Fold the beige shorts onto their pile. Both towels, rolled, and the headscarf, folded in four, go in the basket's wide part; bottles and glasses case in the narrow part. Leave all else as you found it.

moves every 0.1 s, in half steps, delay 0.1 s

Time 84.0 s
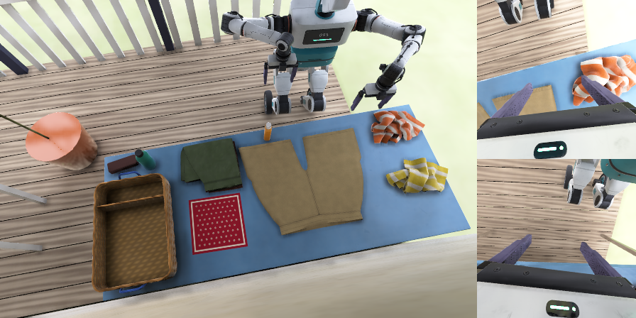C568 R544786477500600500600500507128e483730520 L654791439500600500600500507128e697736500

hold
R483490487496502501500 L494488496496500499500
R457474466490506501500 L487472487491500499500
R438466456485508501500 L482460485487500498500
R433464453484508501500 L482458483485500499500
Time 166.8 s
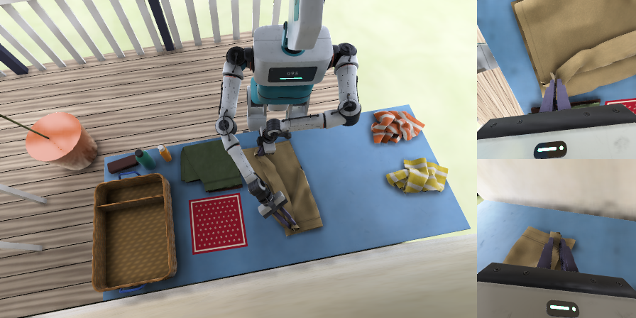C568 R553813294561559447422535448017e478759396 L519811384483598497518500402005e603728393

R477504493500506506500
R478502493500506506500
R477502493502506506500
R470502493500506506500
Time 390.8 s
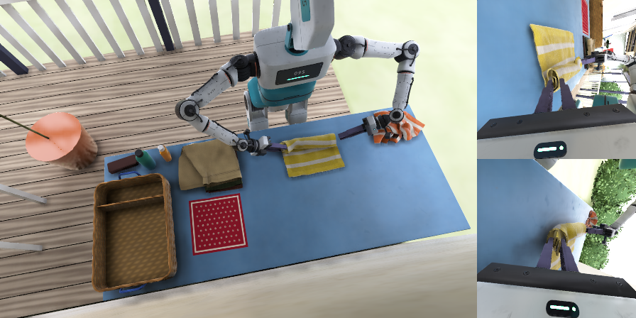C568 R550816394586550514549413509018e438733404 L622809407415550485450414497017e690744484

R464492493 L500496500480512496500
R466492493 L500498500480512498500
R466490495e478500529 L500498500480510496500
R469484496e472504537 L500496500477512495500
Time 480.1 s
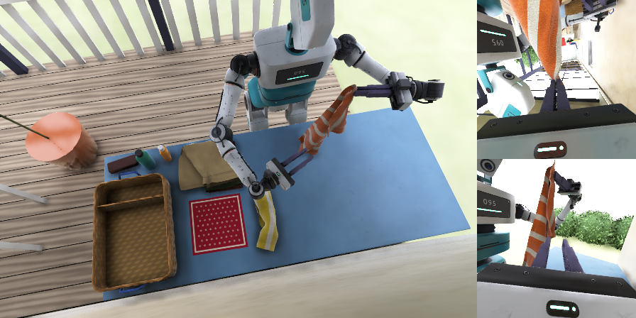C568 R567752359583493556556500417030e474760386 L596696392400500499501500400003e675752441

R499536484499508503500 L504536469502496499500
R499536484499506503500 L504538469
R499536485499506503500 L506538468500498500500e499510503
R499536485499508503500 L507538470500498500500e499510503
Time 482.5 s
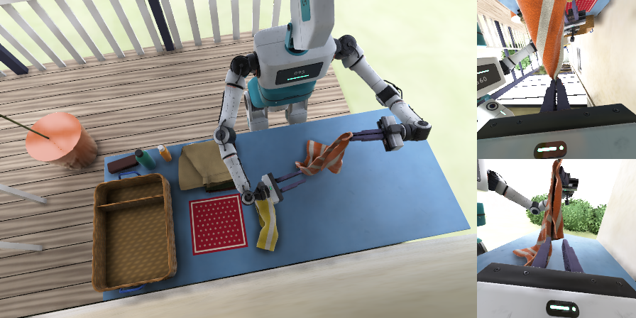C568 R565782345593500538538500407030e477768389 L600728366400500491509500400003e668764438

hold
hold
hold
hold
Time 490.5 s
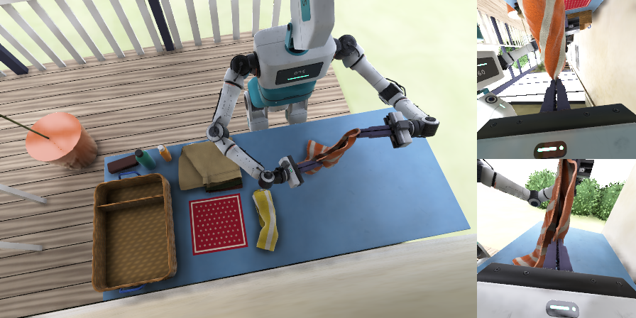C568 R581768357592523533534500406003e467758388 L605719366401497489511500401003e670760438

R466448495498512507500 L513478500
R473446496498510507500 L509480501501498502500
R477444500498510507500 L507482502501498504500
R477444500498510507500 L509482501499496504500
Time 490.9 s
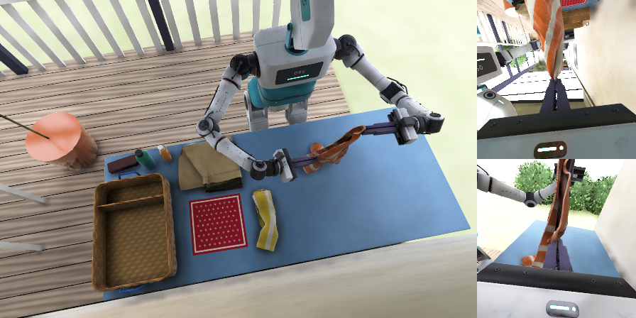C568 R574757356593528525526500403003e458750390 L608715367401496487513500401003e671759438

R477444500500510506500 L507482502
R477444500500510506500 L506480500501498502500
R477444500498510507500 L508480499501498502500
R475444500498510507500 L509480501499498503500
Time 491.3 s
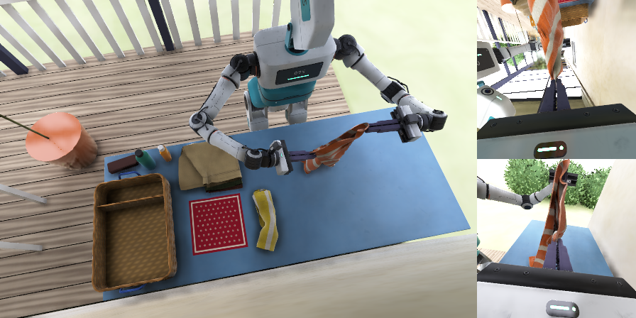C568 R569744356593533518519501402003e452742392 L609711367401494485515500401003e671758438

R475444500498510507500 L507482502499496503500
R477444500498508507500e486458507 L506482500
R477444500498510507500 L509482501501498502500
R477442500498510507500 L509480501499498504500
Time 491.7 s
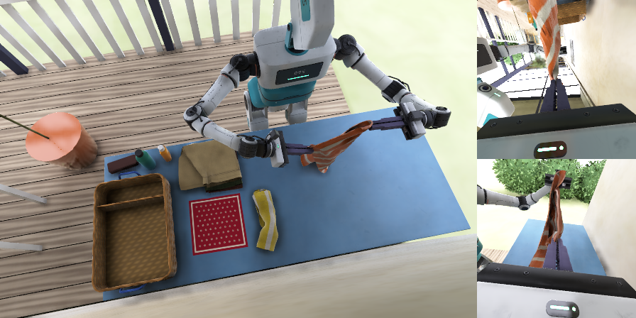C568 R564732356592539510511500401003e449733394 L611707367402493484516500401003e672756438

R483440499500510506500 L506478498499494504500
R489436498500510506500 L503476497499492503500
R493434498500510506500 L505474496499492503500e511486507
R493434498499510504500 L505474496501492502500e510484505
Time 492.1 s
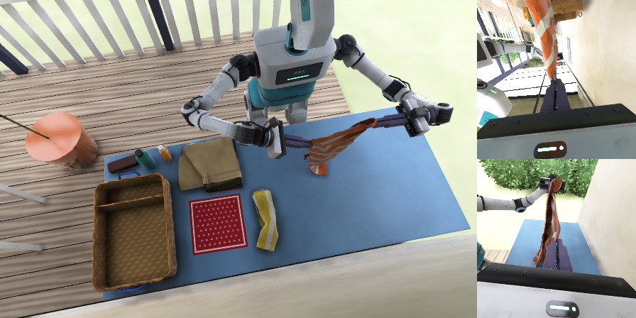C568 R561718356590544504504500400003e449725394 L612702367403490479521500402003e673755439

R493434498499508504500 L505474496501492502500
R493436498501508504500 L503476497499492503500
R493434498501510504500 L505476496498492501500
R491434499499510504500 L507474496500492500500
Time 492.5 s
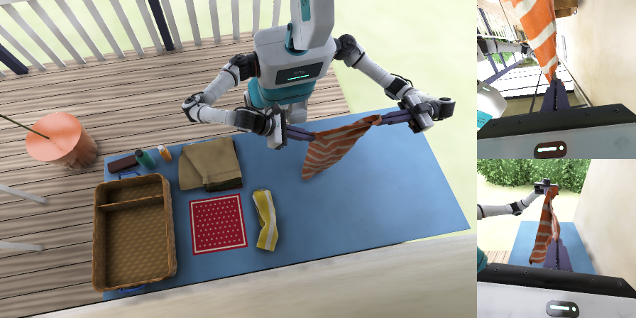C568 R560704356588547498498501400003e452717394 L612696366404489474526500404003e674753440

R490432497499510504500 L507474496501492502500
R490438497499510504500 L507478496501492502500
R493460498 L508486497
R495486498500504500500
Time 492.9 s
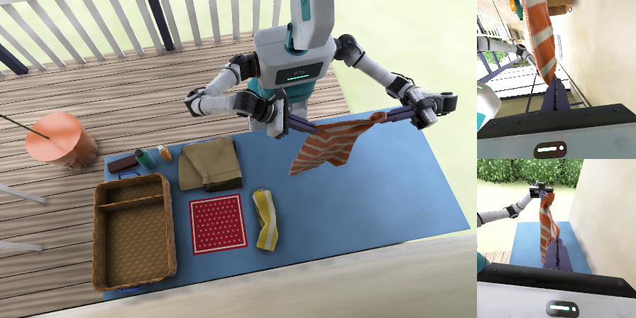C568 R559691356586550493492500400003e456708394 L613691365405488470530500405003e675751440

R495498498 L504502499500498500500
hold
hold
hold
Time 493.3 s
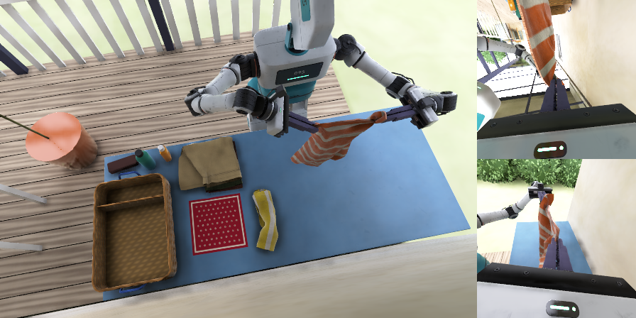C568 R558691356586550493491500400003e456708394 L612691365406488469531500405003e675751440

hold
hold
hold
hold
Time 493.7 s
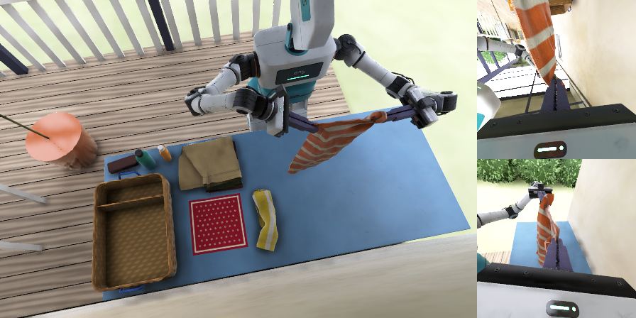C568 R558691356586550493491500400003e456708394 L612691365406488469531500405003e675751440

hold
hold
hold
hold
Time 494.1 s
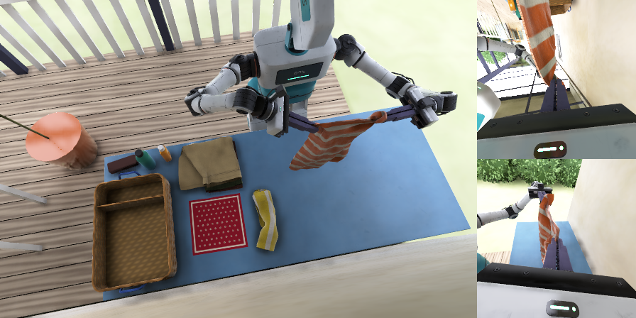C568 R558691356586550493491500400003e456708394 L612691365406488469531500405003e675751440

hold
hold
hold
R496500495498500501500 L505502496
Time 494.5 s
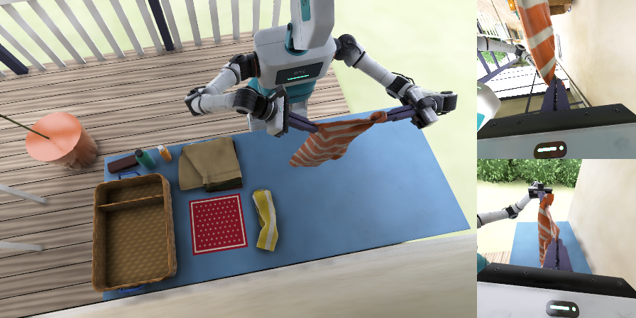C568 R558691356586550493491500400003e456708394 L612691365406488469531500405003e675751440

R500500481489498506500 L509500482500494500500
R502500468480496511500e520478497 L512498468500490500500
R502500461477496514500 L514496461502488499500
R501498460475496515500 L512498460502488499500
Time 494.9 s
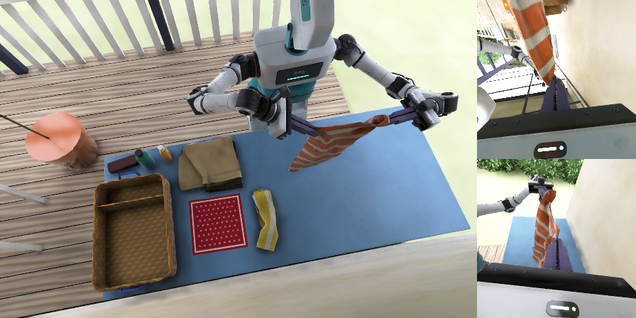C568 R559691350582556489495488401003e461704393 L614690359407487464536500407003e674750438

R503498459475496515500 L512498460500488500500
R503498459475496513500 L514498459500488500500
R503498459475496513500 L514496459500486500500e501486496
R501500460475496515500 L512496460499486498500
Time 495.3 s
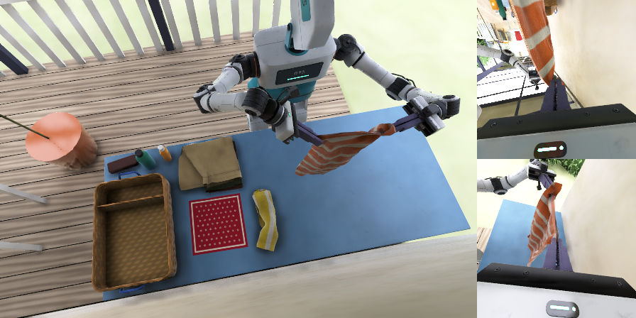C568 R560691341577561481500471404003e468700392 L616689351411487457543500410003e673748436

R503500459475496515500 L512498462501488497500
R503498459475496515500 L512498460502488499500
R503498459475496515500 L512498460500486500500
R503500459475496515500 L512498460500486500500
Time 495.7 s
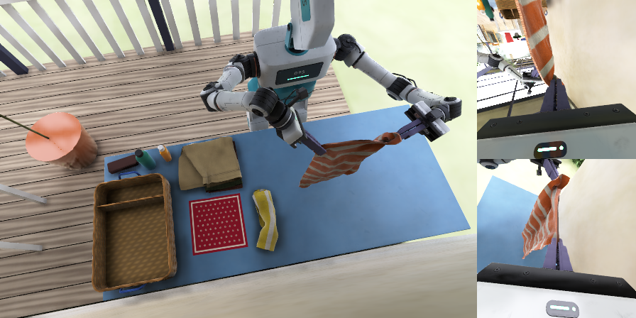C568 R561690333570566472507455411003e475696391 L617689343415488450551500414003e671746434

R503500459475496515500 L514496459500486500500
R502498457475498515500 L514496459500486500500
R503500454475502513500 L514500459500486500500
R503502454476510510500 L513502458500484500500
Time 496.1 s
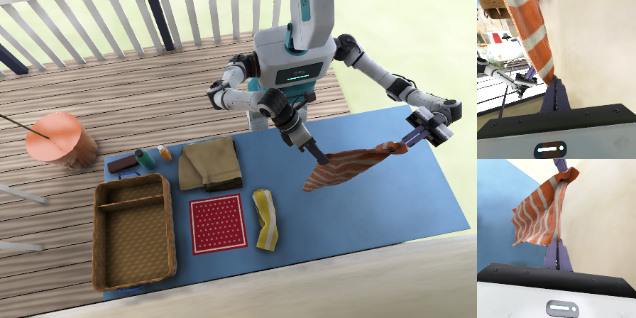C568 R562690324563567461513441420003e480694391 L620688334419487442558500419003e669744431

R503504454475514508500 L513504458500484500500
R503504454475514508500 L513504458502484499500
R505504454475512508500 L515504457502482499500e499490496
R505504454477512508500 L515504457500482500500e499492498
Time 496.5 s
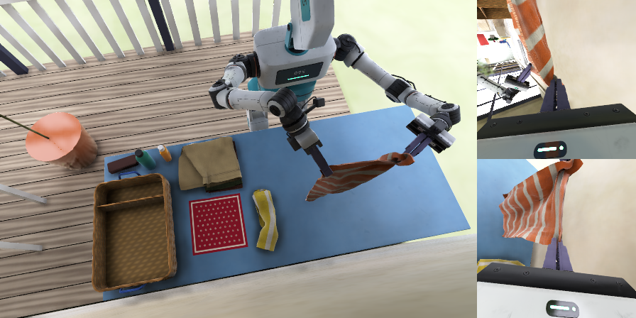C568 R564691314555563444510429430003e481693391 L621688325426488434567500426003e668742429

R503504454477514508500 L517504458500484500500
R503502454476514510500 L515504457500484500500
R503502454476514510500 L515504457500482500500
R502502455477514508500 L517504458500482500500
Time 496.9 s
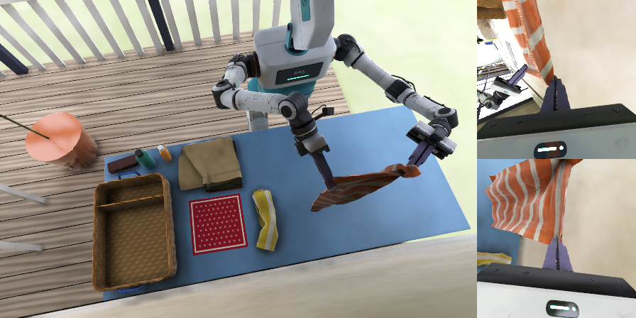C568 R566691305545555430508419442003e484693391 L624688316434487426574500433003e666741427

R502504455477514508500 L517502458500482500500
R500504456477514508500 L516502461500484500500
R499502473485508505500 L514504474502488499500
R496502489
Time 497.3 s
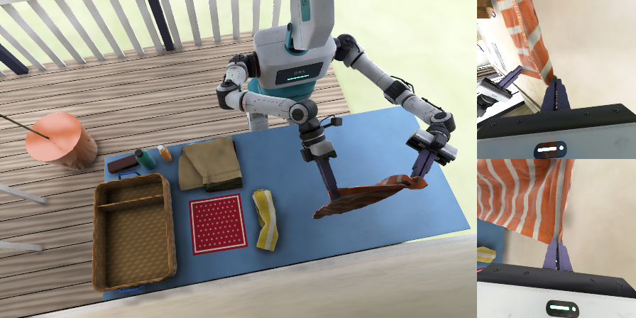C568 R567691297536546419508412453003e487693390 L625689309441488420580501440003e663739425

R492502496499502503500
hold
hold
hold
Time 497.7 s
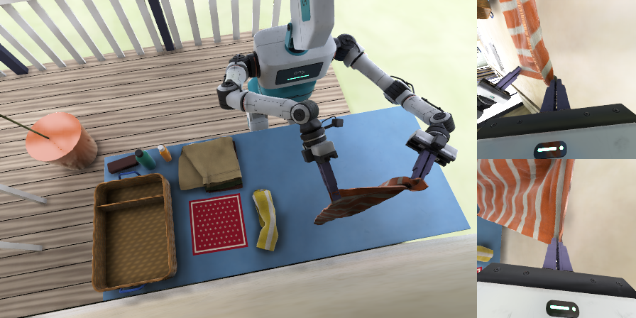C568 R567691297536546419508412453003e487693391 L625689309441488420580501441003e664739425

hold
hold
hold
hold
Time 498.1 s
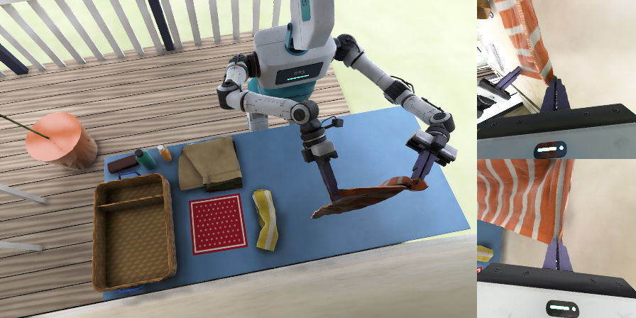C568 R567691297536546419508412453003e487693391 L625689309441488420580501441003e664739425

hold
hold
hold
hold
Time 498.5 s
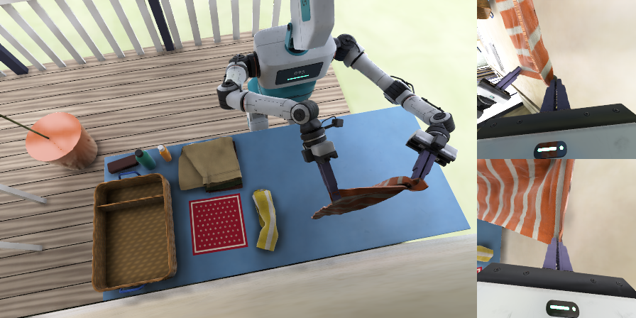C568 R567691297536546419508412453003e487693391 L625689309441488420580501441003e664739425

hold
hold
hold
hold
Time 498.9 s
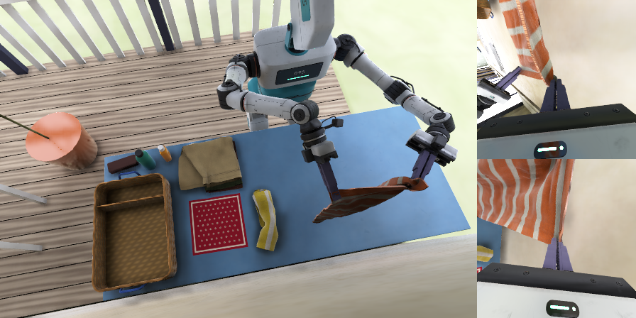C568 R567691297536546419508412453003e487693391 L625689309441488420580501441003e664739425

hold
hold
hold
hold
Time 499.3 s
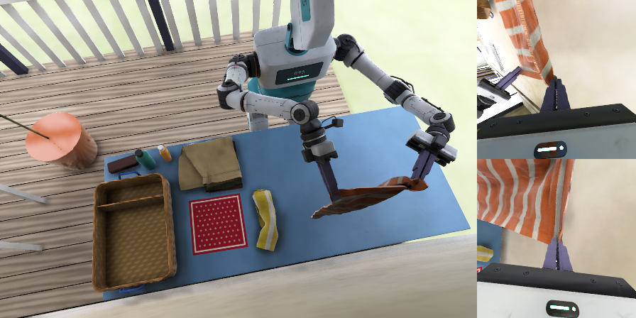C568 R567691297536546419508412453003e487693391 L625689309441488420580501441003e664739425

hold
hold
hold
hold
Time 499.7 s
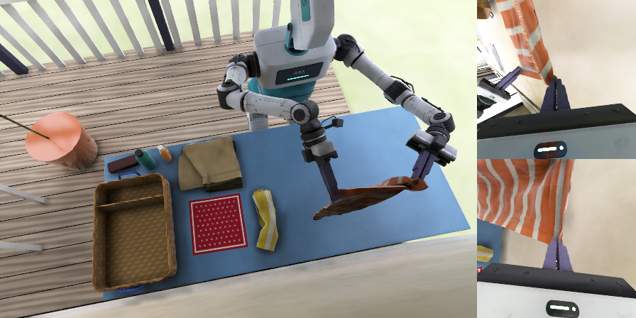C568 R567691297536546419508412453003e487693391 L625689309441488420580501441003e664739425

hold
hold
hold
hold
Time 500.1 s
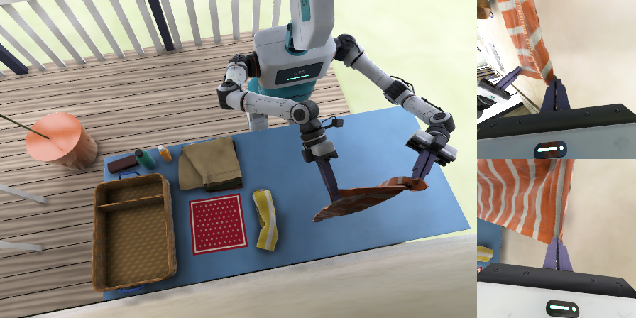C568 R567691297536546419508412453003e487693391 L625689309441488420580501441003e664739425

hold
hold
hold
hold
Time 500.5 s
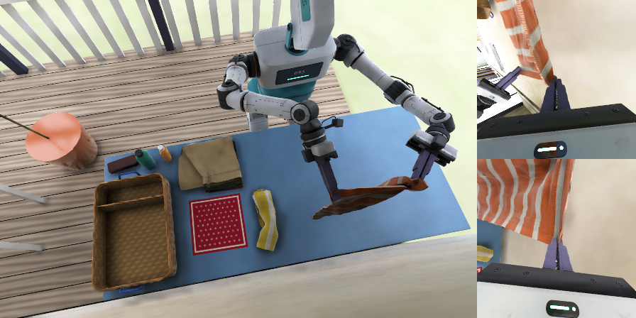C568 R567691297536546419508412453003e487693391 L625689309441488420580501441003e664739425

hold
hold
hold
hold
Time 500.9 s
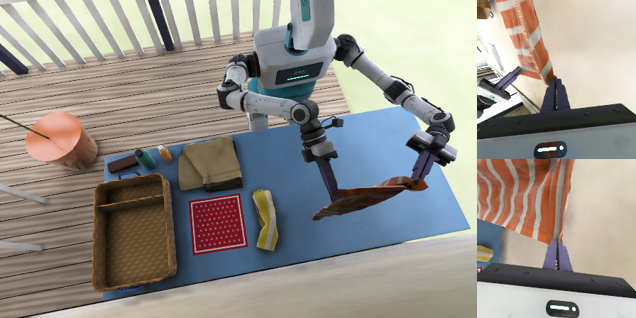C568 R567691297536546419508412453003e487693391 L625689309441488420580501441003e664739425

hold
hold
hold
hold
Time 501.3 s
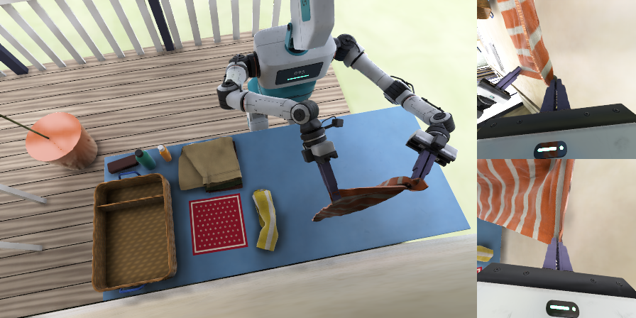C568 R567691297536546419508412453003e487693391 L625689309441488420580501441003e664739425

hold
hold
hold
hold
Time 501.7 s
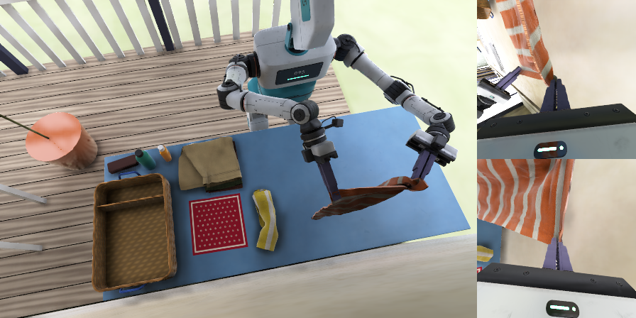C568 R567691297536546419508412453003e487693391 L625689309441488420580501441003e664739425

hold
R495518498 L508516499501498497500
R495532498503502501500 L508530499503498497500
R494540496505502502500 L508538499503498497500
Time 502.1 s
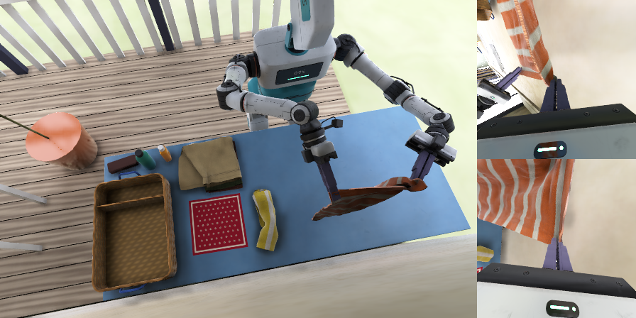C568 R567694297536547419508412453003e486694390 L625692309441489420580500440003e664741425

R493540498507500502500 L507538502503498497500
R491542516509498501500 L504538518503504497500e517518519
R488544534513498500500 L502542535503512497500
R487546542515496499500 L500544544503514497500
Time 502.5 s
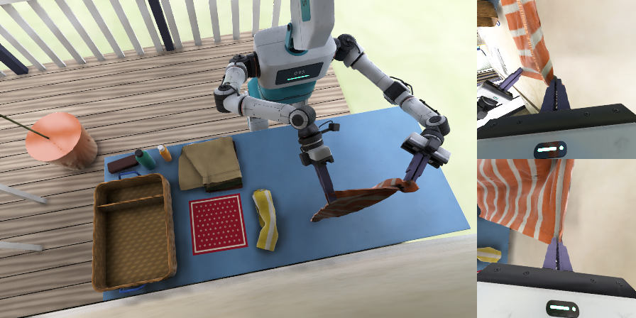C568 R566702301537552423509416447003e482696389 L625700313437492423577500437003e667745428

R487546542515496499500 L501546546503514497500
R485548543515496501500e466506505 L498546545502516495500
R486548545515496501500 L501544546502516495500
R488546544517496501500 L499544547503516497500
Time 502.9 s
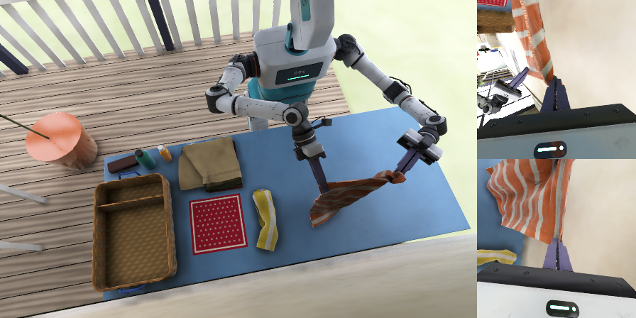C568 R565711311540559430510421439003e475698390 L623709322428495431569500428003e670751433

R487546542517496501500 L499544547503516497500
R490548546516494499500 L498546545503518497500
R488546546516494499500 L497544546503518497500
R488546546517496501500 L497544547502518495500e512514523
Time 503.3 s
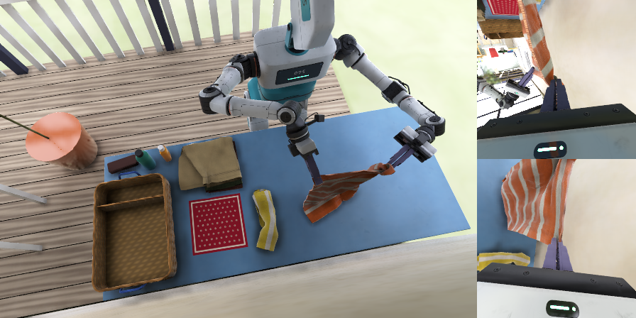C568 R563720321543566438511428431003e469701391 L622718332420497440560500420003e671757438

R490546546517496501500 L497544547502518495500
R490548546516494499500 L497546547504516494500
R490548546516494497500 L495544546502514495500
R490548546516496497500 L493544547502516495500
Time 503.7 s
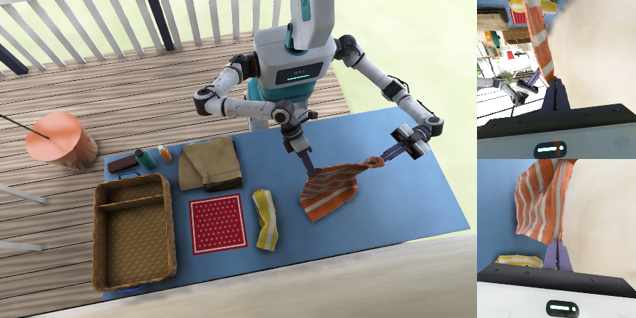C568 R561729330547571447513436424003e463705391 L620727342413501450550500413003e674760443

R491548548518496498500 L495546546502516495500
R490548546518496498500 L495546546502516495500
R491546548518494496500e474516509 L495544546502516495500
R489546548518494496500 L495544546502516493500
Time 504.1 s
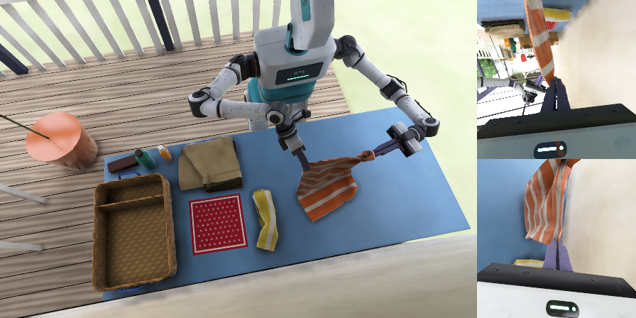C568 R559739340550576458513445417003e458709393 L619737352408505460540500408003e675764447

R489546548516496497500 L493546547502514493500e510506522
R491548548516496497500 L495546546502514495500e510506524
R491546548518494496500 L495546548502516495500
R490546546518494496500 L495546548502516495500
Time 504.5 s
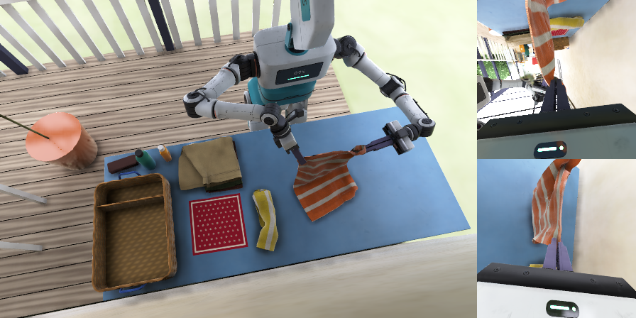C568 R558748350553578468514454412003e452714395 L617746362405509470530500405003e676766452

R491546548518494496500 L493544547502516495500
R492546549518494496500 L495544546502516493500
R491544548518496496500 L495546548502516493500
R491544548516496497500 L495546548502512493500
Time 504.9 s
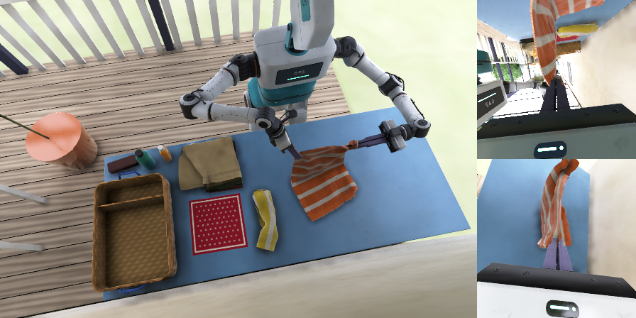C568 R556758360557580479516464408003e447719397 L615755372403513481519500402003e677768456

R492546549516498497500 L493544549502508495500
R490546552516498497500 L494544551502508495500
R492546551515498495500 L494546551500508494500e511500538
R492546549515498495500 L493546549500506494500
